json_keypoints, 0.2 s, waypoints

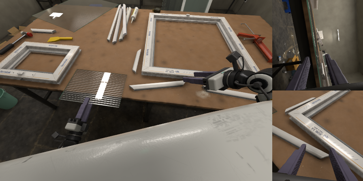R 406 -369 126, 69 18 -71, 25 -97 0, 64. L 448 193 4, 93 -36 1, -1 0 100, 42. Base. Head -13 58. Camera 137 -15 544, 51 -12 -85, -22 -97 0
{"right": {"points": [323.9, -390.2, 210.5, 395.4, -328.3, 125.7, 416.7, -409.4, 125.9]}, "left": {"points": [335.8, 236.0, 2.9, 447.5, 192.8, 35.1, 447.9, 192.6, -27.4]}, "base": [0.0, 0.0, 0.000], "head": [-0.224, 1.018]}

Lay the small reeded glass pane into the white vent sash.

{"left": {"points": [354.9, 228.1, 3.2, 466.7, 184.8, 35.0, 466.9, 184.6, -27.4]}, "base": [-0.1, 0.0, 0.000]}
